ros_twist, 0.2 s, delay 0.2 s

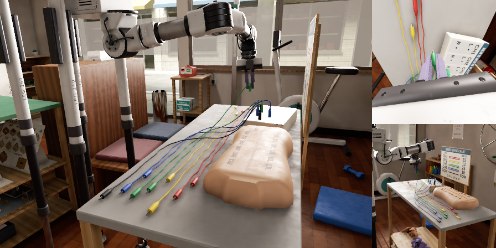R 651 359 928, 10 -9 -99, 96 26 7, 11. Base. Camera 847 -860 1130, -37 88 -30, 92 38 -3

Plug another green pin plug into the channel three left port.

twist: {linear: {x: 0.180, y: -0.181, z: -0.059}, angular: {x: -0.95, y: -0.21, z: 0.22}}
gripper: {position: 0.001}
cmd_vel: {linear: {x: 0.000, y: 0.000}, angular: {z: 0.00}}
